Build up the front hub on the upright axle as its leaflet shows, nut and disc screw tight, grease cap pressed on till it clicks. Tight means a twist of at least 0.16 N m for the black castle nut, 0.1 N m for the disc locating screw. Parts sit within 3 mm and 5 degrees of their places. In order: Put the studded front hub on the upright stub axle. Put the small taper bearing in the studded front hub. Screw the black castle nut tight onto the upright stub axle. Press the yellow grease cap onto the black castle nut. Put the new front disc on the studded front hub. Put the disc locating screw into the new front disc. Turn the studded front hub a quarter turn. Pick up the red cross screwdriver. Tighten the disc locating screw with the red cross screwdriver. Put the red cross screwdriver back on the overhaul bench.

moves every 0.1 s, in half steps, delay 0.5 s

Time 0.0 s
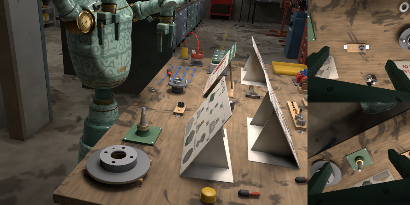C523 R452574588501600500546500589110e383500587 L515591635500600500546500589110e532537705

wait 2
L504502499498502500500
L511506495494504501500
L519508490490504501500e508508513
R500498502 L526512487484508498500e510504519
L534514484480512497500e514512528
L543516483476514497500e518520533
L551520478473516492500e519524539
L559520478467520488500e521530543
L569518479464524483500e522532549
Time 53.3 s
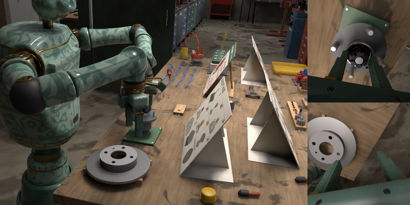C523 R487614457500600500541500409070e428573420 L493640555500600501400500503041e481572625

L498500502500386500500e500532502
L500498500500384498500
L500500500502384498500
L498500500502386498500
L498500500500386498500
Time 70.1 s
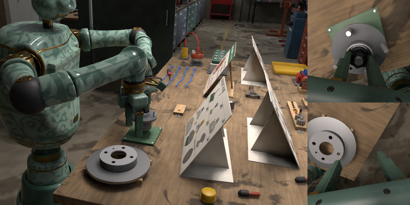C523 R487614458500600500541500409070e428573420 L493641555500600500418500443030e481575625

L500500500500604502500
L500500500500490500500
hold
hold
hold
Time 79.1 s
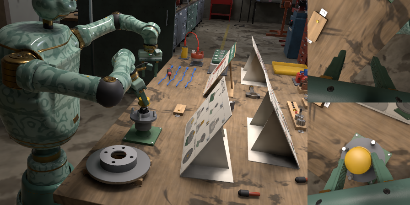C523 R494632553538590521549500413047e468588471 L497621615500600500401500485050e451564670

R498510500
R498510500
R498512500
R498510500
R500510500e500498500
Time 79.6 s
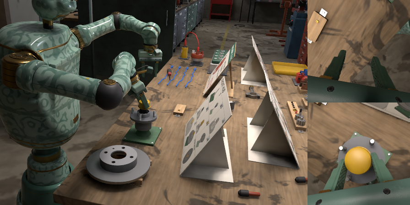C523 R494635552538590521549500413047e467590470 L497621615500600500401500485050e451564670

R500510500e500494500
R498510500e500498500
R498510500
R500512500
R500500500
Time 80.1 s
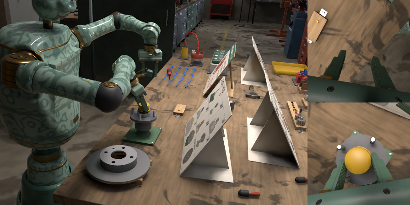C523 R494638552538590521549500413047e467592470 L497621615500600500401500485050e451564670

hold
hold
hold
hold
hold
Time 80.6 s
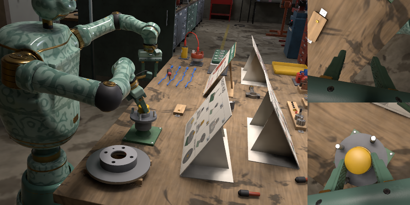C523 R494640552538590521549500413047e467592470 L497621615500600500401500485050e451563670

R502494500
hold
R502492500
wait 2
R498498500500500500500
hold
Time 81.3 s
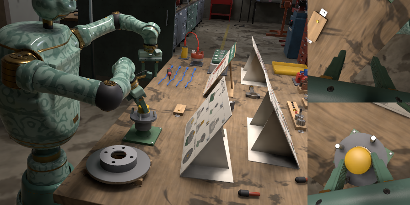C523 R494640552538590520549499413047e467591470 L497621615500600500401500485050e451564670

hold
hold
R498498500500500500500
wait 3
R500500500500500500513
hold
R498500500
hold
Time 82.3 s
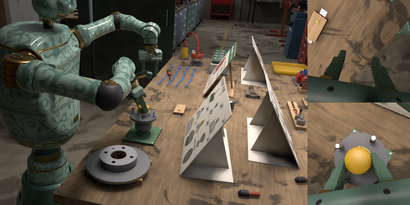C523 R494640552538591520549499413047e467591470 L497621615500600500401500485050e451564670

R500492500 L495500489498500500506
R500464498502500498500 L487500448492502499500
R501438494 L476500408488502498500
R499428476502492498500 L472498389484502498500
R494436455502484498496 L472498387482502498500
R486460422503476496500 L470498387482504498500
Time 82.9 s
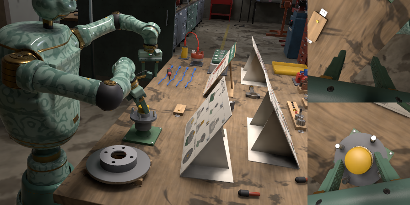C523 R494640552537591520549499413060e467591470 L497621615500600500401500485050e451564670

R481484395503470496500 L470498387482504498500
R479498382503466496500 L470498387482502498500
R479502382503466496500 L470498387482502498500e541502445
R479502382503466496500 L470498389482504498500
R477502380503464496500 L470498389482504498500
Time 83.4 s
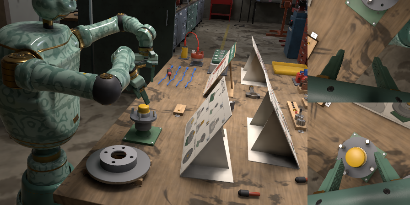C523 R493626547537590524554500416057e466583463 L492622593501599490401500486056e459564663

R477502380503464496500 L470498387482502498500
R477502380503466496500 L472498387482502498500
R478504378504466499500 L472498387482502498500
R478504378504466499500 L472500391482504500500
R475506380502466498500 L473510398482504500500
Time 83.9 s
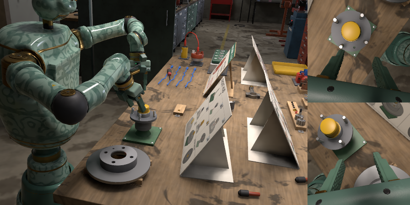C523 R487624517531587537577500436056e444586431 L484622562503597475401500489056e471565648

R477512386502466500500 L476526408482502498500
R478532402504464501500 L480550425480502497500
R480558419504464501500 L485570442480502497500
R483588441504466503500 L490588454482502498500
R485596460502470502500 L491588464484504498500
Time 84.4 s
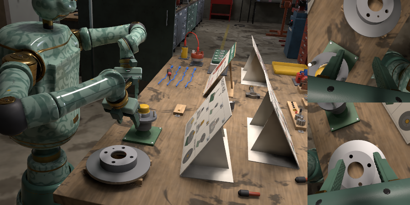C523 R481624485520584550593499464056e414584414 L476622532503592461400499492056e480570626

R491564479502480500500 L493556479490502499500
R495522493500494500500 L499518496496500499500
L500500502
hold
hold
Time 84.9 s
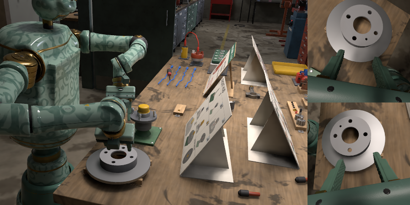C523 R475635462503581558600499496056e405585412 L471637513503585447400500494056e482585614

hold
R502500500 L502500500
hold
hold
R498502500 L499504504
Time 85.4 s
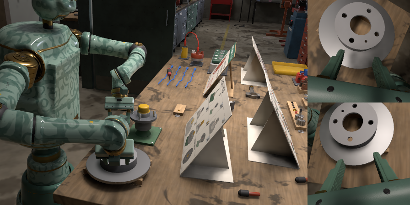C523 R474643459498581559600500505056e407587413 L470644511502582443400500496056e482591613

R497522494 L500522514
R497544490498498500500 L501540526
R498554488 L500548532
R496554487498500500500 L500548532498500500500
R495548491 L499548526
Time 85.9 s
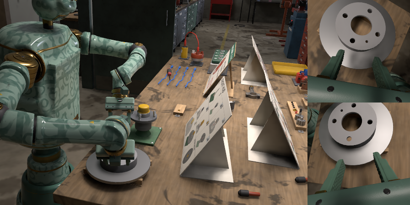C523 R474644459498581558600500504056e407588413 L471644510502582443400500496056e482592613

R497542496e510506503 L499546520
R498540500 L501542510
R498536502 L500536502
R497534504 L498534498
R499528504 L498534498
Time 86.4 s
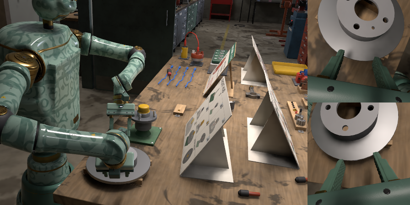C523 R474655456497582558600500505056e408590413 L471654517502582443400500496056e480598619

R499520508 L501526496
R499510510 L501514492
R498504512 L500506488
R498502514 L500502488
R498500514 L500500488e504496484
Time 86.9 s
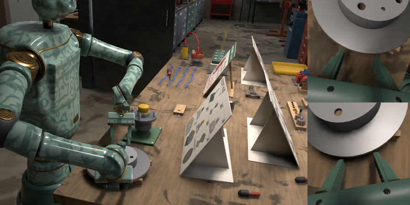C523 R474666456497582558600500505056e410593414 L471665519502582442400500496056e478605621

R498498512 L502500488
R498496518 L500498488
R497496520 L500496486
R497494522 L498494484
hold
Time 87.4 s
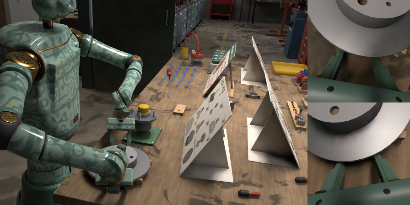C523 R474669458497582557600500505056e411595415 L471669517502582442400500496056e477608618

hold
R497488522 L498488484
R499482522 L500482484
R499470522 L500470484
R497456522 L498454484
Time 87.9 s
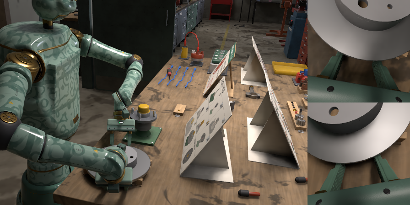C523 R474669458498583556600499504056e411595415 L472670515502583444400500495056e478607616

R499440524 L498436486
R501428526 L500424488
R502414529 L503410490
R504406529 L505402493
R504400531 L505396495
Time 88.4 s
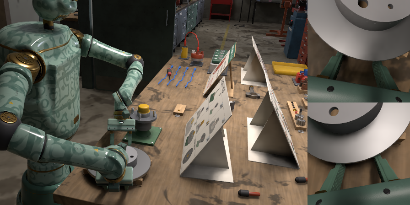C523 R474668458498583555600500504056e411594414 L472669516502583445400499495056e478606616

R504402531 L503396494
R504404533 L504400497
R505410537 L506408501
R512424550 L512422514
R518438563 L519436527
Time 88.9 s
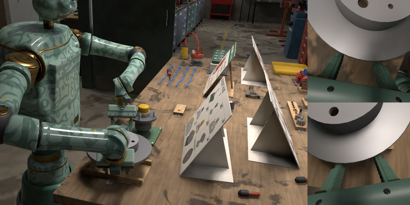C523 R474651460497583555600500504056e408589413 L472652517502583445400499495056e481596619

R524454578e547494512 L525454542e487476551
R527468588506500499500 L530468550
R530476597 L533476559
R529480599 L533480559
R523482584 L529482544
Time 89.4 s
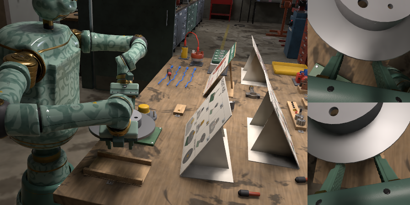C523 R477630465497583556600501505056e410585413 L475631522502583445400499495056e481583624

R512484564 L519484525
R502486543 L508484503
hold
hold
L498482482
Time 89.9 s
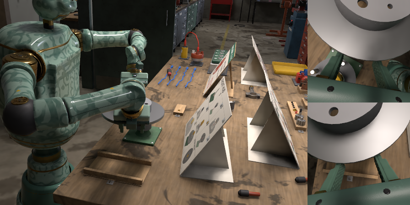C523 R485626482497583555600501504057e424585418 L483627540501583445400498496057e475580642

R495486526 L500482486
R495486538 L500482498
R497484556506500499500 L502482514
R500484579 L507482539
R501484597 L509482556
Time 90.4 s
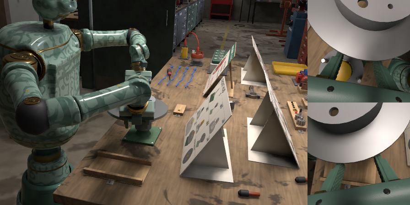C523 R488626488497583555600501504057e429586420 L486627545501583445400498496057e473580647

R502484605 L510484564494500497500
R502482605506500499500 L510484564
R503482603 L510484562494500497500
R503484601 L511486558
R502488595 L507492551
